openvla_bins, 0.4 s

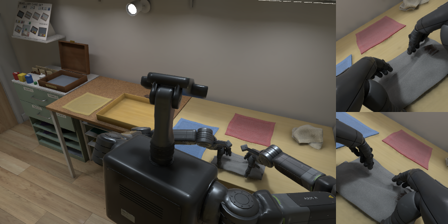R 378 260 1113, -23 76 60, 29 -54 79, 96, tips 15 -11 123, 21 104 125, 4 104 125, -13 105 121, -28 103 103. L 280 237 1149, 23 88 41, -60 46 -65, 88, tips 15 5 124, 21 -98 125, 4 -98 125, -13 -99 121, -28 -98 106. Base. Camera 1602, -1 -84 -54

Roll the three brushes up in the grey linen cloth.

128 136 133 128 128 128 255 128 128 128 128 128 128 128 128 128 128 128 128 128 128 128 127 136 133 128 128 128 234 128 128 128 128 128 128 128 128 128 128 128 128 128 128 128 128 128 128
